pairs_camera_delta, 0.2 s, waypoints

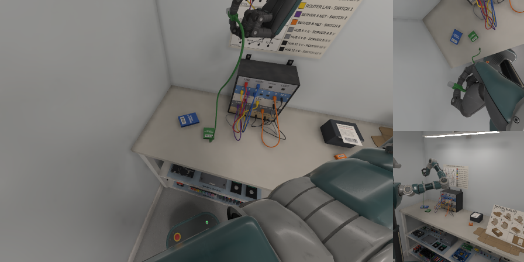R 65 -230 286, -98 15 15, 20 38 90, 0, tips 20 36 106, 20 56 108, 6 45 63, -10 43 56, -22 42 51. Base. Camera 631, 0 -58 -82

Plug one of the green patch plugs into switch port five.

position x=+0 y=-1 z=+0 thumb thumb_x=+2 thumb_y=+8 thumb_z=-3 index index_x=+1 index_y=-8 index_z=-5 middle middle_x=+0 middle_y=+0 middle_z=+0 ring ring_x=+0 ring_y=+0 ring_z=+1 little little_x=+1 little_y=-1 little_z=+0 | base forward=+1 left=+1 turn_left=+0.0
